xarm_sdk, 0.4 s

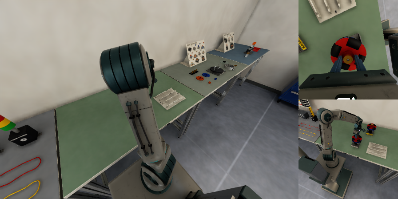R 437 -179 144, 1 -1 -100, -96 29 -1, 39. Base. Camera -11 100 634, 58 -44 -69, -60 -80 0
arm.set_servo_cartesian([436.6, -178.7, 143.8, -179.4, -0.4, -106.9])
arm.set_gripper_position(298)
base.move(0.0, 0.0, 0.0)

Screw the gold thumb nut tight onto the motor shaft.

arm.set_servo_cartesian([436.8, -178.6, 143.9, -179.9, -0.7, -53.8])
